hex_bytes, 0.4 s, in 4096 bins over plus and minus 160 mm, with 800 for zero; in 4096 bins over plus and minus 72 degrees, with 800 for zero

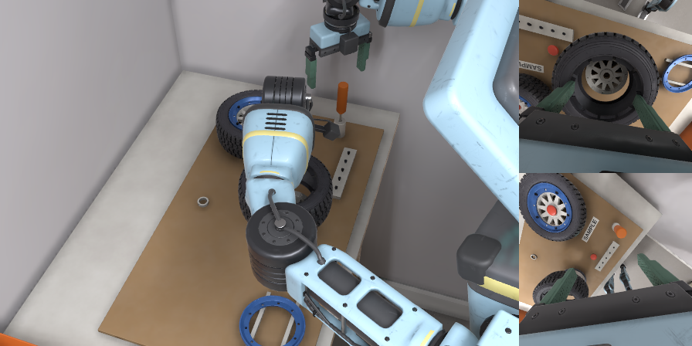R 129 835 1045, -1 100 0, 89 1 45, 110. L 15 915 823, 0 100 -1, -32 -1 -95, 106. Base. Camera 1078, -3 74 68, 100 4 0

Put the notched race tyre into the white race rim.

80080080080080080000083681098B800800807025800800800
